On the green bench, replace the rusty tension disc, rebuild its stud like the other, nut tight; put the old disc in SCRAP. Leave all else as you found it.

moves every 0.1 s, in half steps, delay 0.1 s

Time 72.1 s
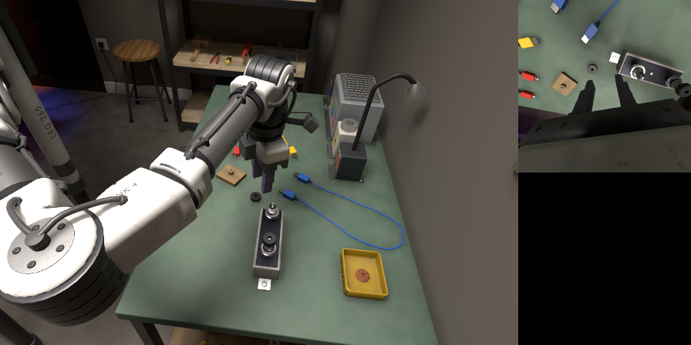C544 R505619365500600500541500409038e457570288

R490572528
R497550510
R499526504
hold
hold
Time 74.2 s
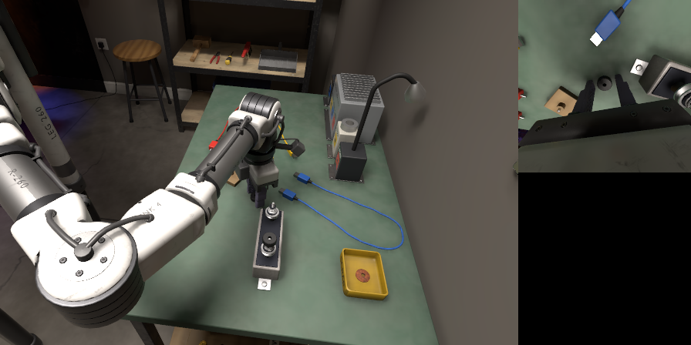C544 R503638370500600500541500409035e459580292

hold
hold
hold
R500494500
R500484500
R500468498
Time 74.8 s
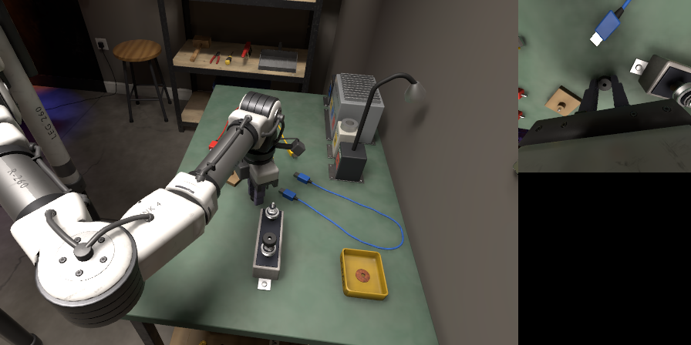C544 R503637370500600500541500409024e459580292

R502452498
R505436489e499464494
R507424479e494454489
R513422462
R519430447
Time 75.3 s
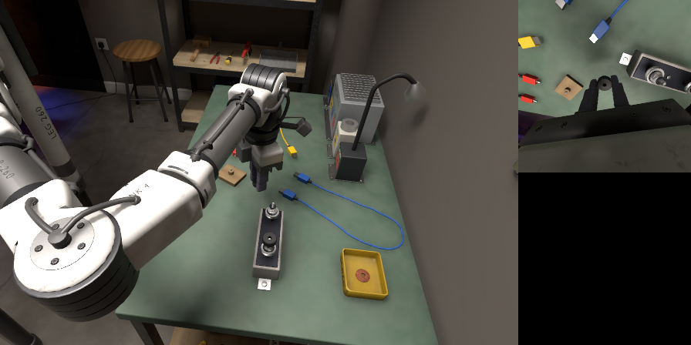C544 R505619365500600500541500409024e458570289

R525448434
R528470427
R525490436e477492479
R518508455e484498486
R511514476
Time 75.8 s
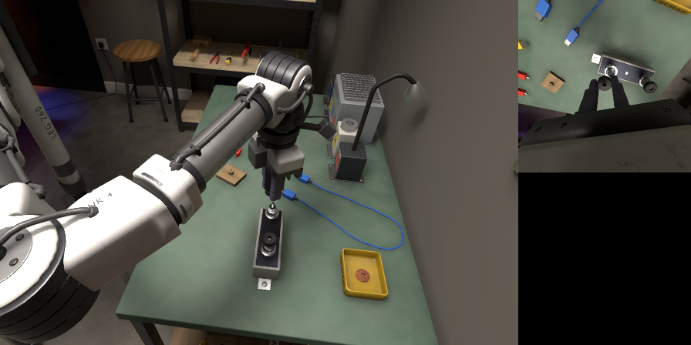C544 R510612350500600500540500409024e452567284

R505510491
hold
hold
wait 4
R500502500
R498504498
